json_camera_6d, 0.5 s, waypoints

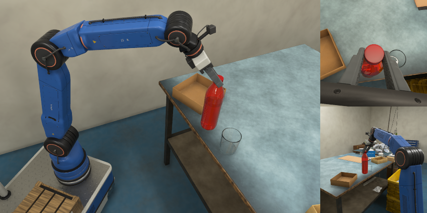R 220 -102 946, 59 52 61, 16 67 -73, 38. Camera 856, 1 -74 -68
{"arm": {"position": [0.220, -0.102, 0.946], "rotation": [0.790, -0.531, -0.307, 0.164, 0.666, -0.727], "gripper": 0.038}}

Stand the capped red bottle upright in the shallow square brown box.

{"arm": {"position": [0.214, -0.209, 0.983], "rotation": [0.761, -0.604, -0.236, 0.297, 0.648, -0.701], "gripper": 0.028}}
